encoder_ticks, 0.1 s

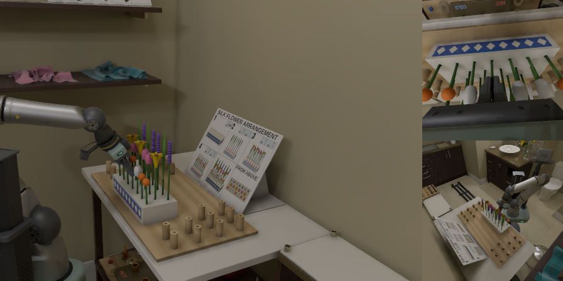R joints 78 -39 22 135 25 52 -22, 265 -193 135, 37 -38 -85, 71 70 0, 4. Torso joints 320. Camera -920 -733 670, 93 21 -31, 24 -97 4
2941,1606,2295,3584,2336,2640,1794,4,320

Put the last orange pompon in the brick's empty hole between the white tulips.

2942,1608,2306,3619,2352,2603,1781,0,320
